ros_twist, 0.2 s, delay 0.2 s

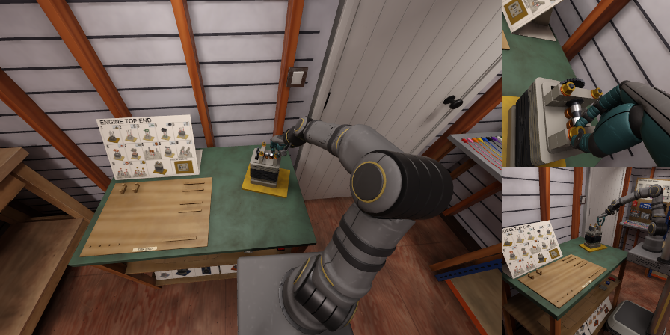R 523 22 227, 1 1 -100, 88 47 1, 2, tips 10 30 105, 15 49 105, 6 38 58. Base. Camera 17 154 746, 65 -4 -76, -6 -100 0

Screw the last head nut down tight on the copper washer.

twist: {linear: {x: 0.000, y: 0.000, z: 0.000}, angular: {x: 0.00, y: 0.00, z: 0.00}}
gripper: {position: 0.009}
thumb: {thumb_x: -0.006, thumb_y: -0.047, thumb_z: 0.009}
index: {index_x: -0.007, index_y: 0.042, index_z: 0.008}
middle: {middle_x: 0.000, middle_y: 0.000, middle_z: 0.000}
cmd_vel: {linear: {x: 0.000, y: 0.000}, angular: {z: 0.00}}
